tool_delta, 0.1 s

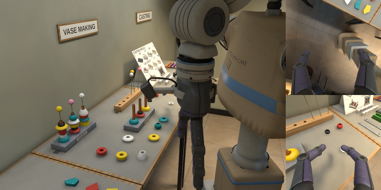R 148 538 1350, -41 58 71, 87 0 50, 41, tips 0 -29 146, 0 29 147. L 82 270 379, 0 100 0, -3 0 100, 126, tips 0 75 146, 0 -74 147. Base. Camera 640, 0 38 93, 100 1 0

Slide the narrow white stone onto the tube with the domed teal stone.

R495540535488500507500t500500500i500500500 L500500500500500500500 B500500500
